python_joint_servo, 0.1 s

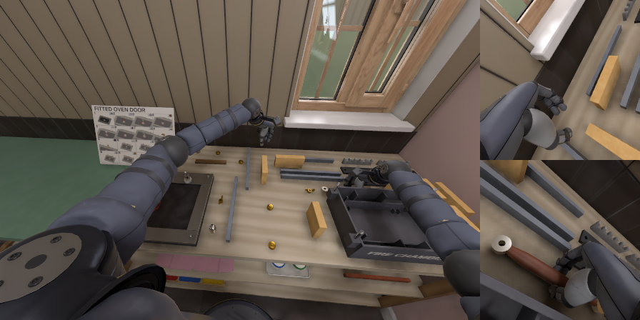R joints 67 18 -61 37 65 -55 -9, 736 -213 17, -13 -4 -99, 92 36 -13, 20, tips 15 30 124, 23 65 126, 6 65 125, -10 40 62, -21 40 56. L joints 74 29 -64 61 59 -63 16, 738 207 154, 0 0 -100, -97 22 0, 29, tips 15 -24 125, 24 -69 125, 6 -69 126, -10 -40 66, -21 -39 60. Torso joints 660. Base. Head 26 42. Camera 125 37 598, 67 33 -67, 44 -90 0
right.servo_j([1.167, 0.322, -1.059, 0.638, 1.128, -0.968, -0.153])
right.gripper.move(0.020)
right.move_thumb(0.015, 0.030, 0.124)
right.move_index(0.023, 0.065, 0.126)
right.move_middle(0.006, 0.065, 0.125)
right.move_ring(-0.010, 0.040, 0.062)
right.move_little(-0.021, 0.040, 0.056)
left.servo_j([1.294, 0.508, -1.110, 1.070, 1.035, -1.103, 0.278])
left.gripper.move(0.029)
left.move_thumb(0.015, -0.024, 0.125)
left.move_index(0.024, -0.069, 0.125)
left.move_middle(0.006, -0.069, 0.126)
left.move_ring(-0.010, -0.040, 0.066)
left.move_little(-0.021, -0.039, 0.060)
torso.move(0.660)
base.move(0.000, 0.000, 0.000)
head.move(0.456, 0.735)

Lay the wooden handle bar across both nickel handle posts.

right.servo_j([1.180, 0.346, -1.058, 0.693, 1.119, -1.005, -0.122])
right.gripper.move(0.005)
right.move_thumb(0.016, 0.042, 0.121)
right.move_index(0.022, 0.058, 0.124)
right.move_middle(0.006, 0.060, 0.124)
right.move_ring(-0.010, 0.040, 0.059)
right.move_little(-0.021, 0.040, 0.054)
left.servo_j([1.293, 0.511, -1.110, 1.076, 1.034, -1.104, 0.281])
left.gripper.move(0.030)
left.move_ring(-0.010, -0.040, 0.065)
left.move_little(-0.021, -0.039, 0.059)
